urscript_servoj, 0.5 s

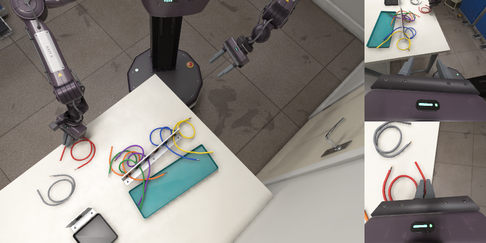R joints 90 69 -117 90 -46 -32 -30, 547 -506 17, 41 -41 -81, -70 -72 1, 4. L joints 83 92 -92 141 -36 14 -110, 369 124 188, 25 -75 -61, -95 -32 0, 60. Torso joints 698. Camera 894 -195 1136, -31 14 -94, 17 98 9
servoj([1.5747, 1.2060, -2.0480, 1.5713, -0.8082, -0.5619, -0.5191]) # right
rq_move(245) # right
servoj([1.4463, 1.6091, -1.5996, 2.4546, -0.6244, 0.2423, -1.9258]) # left
rq_move(117) # left
set_torso([0.698])

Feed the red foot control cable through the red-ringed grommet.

servoj([1.7568, 1.3872, -1.9227, 1.7484, -0.9922, -0.5003, -0.7326]) # right
rq_move(255) # right
servoj([1.4460, 1.6084, -1.5996, 2.4536, -0.6244, 0.2426, -1.9259]) # left
